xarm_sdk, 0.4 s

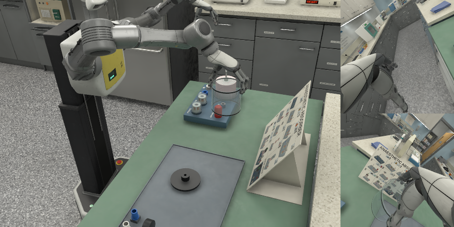R 709 -203 316, 0 0 -100, 100 -7 0, 104, tips 8 -13 131, 25 112 135, 6 110 135, -11 107 131. L 444 540 274, -1 -1 -100, -93 -36 1, 104, tips 9 10 133, 25 -112 135, 7 -113 135, -11 -113 131. Base. Camera 888 -1304 954, -29 77 -56, 95 31 -7
right.set_servo_cartesian([708.6, -203.2, 316.2, -179.7, -0.2, 85.9])
right.set_gripper_position(850)
right.move_thumb(8.5, -13.0, 130.8)
right.move_index(25.1, 111.7, 135.0)
right.move_middle(6.5, 110.0, 135.4)
right.move_ring(-11.0, 107.2, 131.4)
left.set_servo_cartesian([443.9, 540.1, 274.3, 179.6, -0.1, -68.8])
left.set_gripper_position(850)
left.move_thumb(8.8, 9.9, 133.1)
left.move_index(24.9, -112.5, 134.8)
left.move_middle(6.5, -112.6, 135.3)
left.move_ring(-11.4, -113.2, 131.3)
base.move(0.0, 0.0, 0.0)

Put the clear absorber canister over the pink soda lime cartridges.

right.set_servo_cartesian([688.6, -103.4, 316.4, -179.8, -0.8, 91.6])
right.set_gripper_position(763)
right.move_thumb(6.5, -3.3, 132.0)
right.move_index(23.9, 100.1, 138.0)
right.move_middle(7.0, 104.4, 135.5)
right.move_ring(-11.1, 104.8, 131.9)
left.set_servo_cartesian([443.5, 539.8, 274.5, 179.6, -0.2, -68.9])
